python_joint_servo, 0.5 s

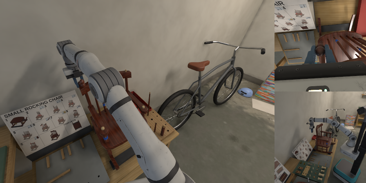R joints -30 49 43 -1 87 7, 667 352 462, 1 0 -100, 40 -92 1, 23. Torso joints 485. Base. Camera 7 133 907, 75 -16 -64, -20 -98 0
arm.servo_j([-0.528, 0.863, 0.758, -0.010, 1.513, 0.121])
arm.gripper.move(0.023)
torso.move(0.485)
base.move(0.000, 0.000, 0.000)

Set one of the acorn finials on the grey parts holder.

arm.servo_j([-0.646, 0.831, 1.068, -0.008, 1.239, 0.242])
arm.gripper.move(0.000)
